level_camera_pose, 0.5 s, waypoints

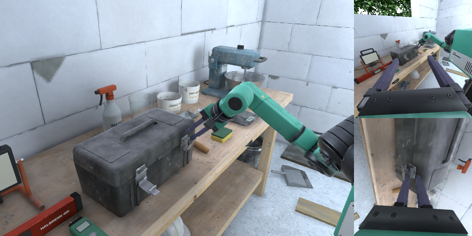R 57 435 773, -55 73 41, -59 -68 44, 16. L 49 231 60, -6 7 100, 100 -2 6, 80. Camera 600, 1 44 90, 100 -1 0
R514609443445573541441432544016 L512558265494507600600498506080

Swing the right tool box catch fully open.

R520620439435559548453419535016 L513558265494507600600498506080
